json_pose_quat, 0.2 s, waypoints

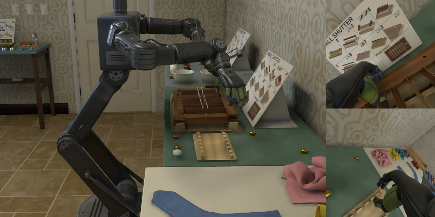R 484 -463 152, 0 0 -100, 50 -87 0, 32, tips 15 24 124, 24 70 125, 6 70 125, -10 40 67, -21 39 59. L 506 -61 72, 0 -1 -100, -100 0 0, 34, tips 14 -20 124, 23 -69 125, 6 -69 125, -10 -43 56, -22 -41 51. Base. Camera 245 -1896 588, -2 95 -30, 100 1 -2
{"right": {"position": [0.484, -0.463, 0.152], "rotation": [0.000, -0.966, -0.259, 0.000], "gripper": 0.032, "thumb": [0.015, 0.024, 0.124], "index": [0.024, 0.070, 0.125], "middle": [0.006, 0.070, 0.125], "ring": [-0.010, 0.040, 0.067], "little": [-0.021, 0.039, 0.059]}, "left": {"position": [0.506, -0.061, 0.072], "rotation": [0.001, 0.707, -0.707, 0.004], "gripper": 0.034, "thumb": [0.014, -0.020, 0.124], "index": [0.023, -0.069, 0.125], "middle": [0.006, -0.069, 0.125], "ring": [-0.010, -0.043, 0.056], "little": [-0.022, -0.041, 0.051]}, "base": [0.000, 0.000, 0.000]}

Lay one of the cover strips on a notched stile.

{"right": {"rotation": [-0.001, -0.965, -0.263, -0.001], "gripper": 0.031, "ring": [-0.010, 0.040, 0.066], "little": [-0.021, 0.039, 0.060]}, "left": {"position": [0.507, -0.061, 0.069], "gripper": 0.020, "thumb": [0.017, -0.043, 0.118], "index": [0.022, -0.058, 0.121], "middle": [0.006, -0.058, 0.122], "ring": [-0.010, -0.041, 0.057], "little": [-0.021, -0.041, 0.051]}}
